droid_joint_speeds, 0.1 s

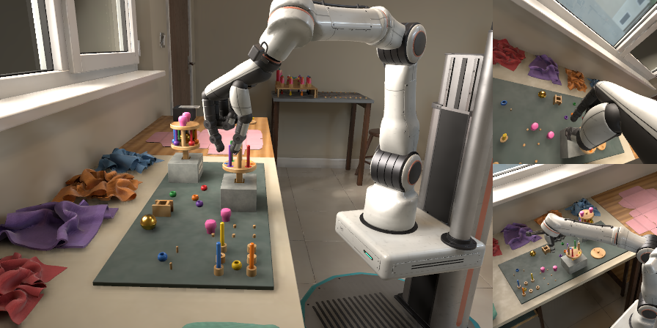R joints -26 3 87 -63 93 45, 593 129 198, -1 -1 -100, 73 -68 0, 4, tips 21 48 176, 22 85 178, 9 62 106, -14 58 94, -30 55 85. Torso joints 244. Base. Camera 745 937 410, -23 -93 -30, -97 23 1

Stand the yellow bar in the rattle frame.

[-0.22, 0.18, 0.03, 0.24, -0.55, -0.04, 0.97, 0.000, 0.000, 0.000, 0.000, 0.000, 0.000, 0.000, 0.000, 0.000, 0.000, 0.000, 0.000, 0.000, 0.000, 0.000, 0.000, 0.000, 0.000, 0.00]
